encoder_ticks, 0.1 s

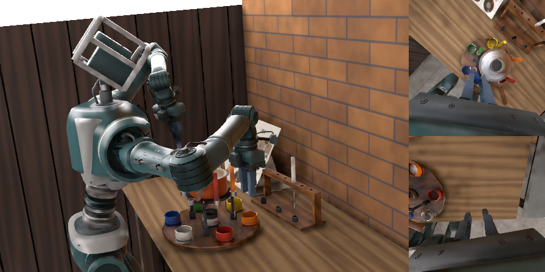R joints 112 80 -99 125 -80 99 -145, 339 -334 274, -1 -1 -100, 19 -98 1, 26. L joints 130 23 -90 132 -63 89 -44, 264 71 349, 24 14 -96, 51 -86 0, 14. Torso joints 436. Base. Camera -188 -1543 803, 31 91 -27, 94 -34 -8
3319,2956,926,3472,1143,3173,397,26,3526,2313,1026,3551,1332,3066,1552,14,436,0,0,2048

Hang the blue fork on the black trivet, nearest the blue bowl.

3319,2956,926,3472,1143,3173,397,25,3523,2312,1024,3553,1329,3064,1554,0,436,0,0,2048
